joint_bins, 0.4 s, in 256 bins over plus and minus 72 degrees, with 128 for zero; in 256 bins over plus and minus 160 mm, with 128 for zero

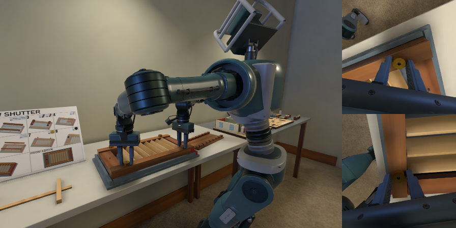R joints 77 -7 -97 97 -103 87 24, 286 121 79, 0 -1 -100, 99 -15 0, 30. L joints 81 82 -98 110 -97 75 -23, 373 407 78, 0 0 -100, 80 60 0, 30. Torso joints 425. Base. Camera -134 777 388, 59 -78 -19, -80 -60 0

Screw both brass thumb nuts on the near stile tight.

134 127 124 128 133 122 48 70 123 128 133 128 128 129 211 70 128 128 128 128
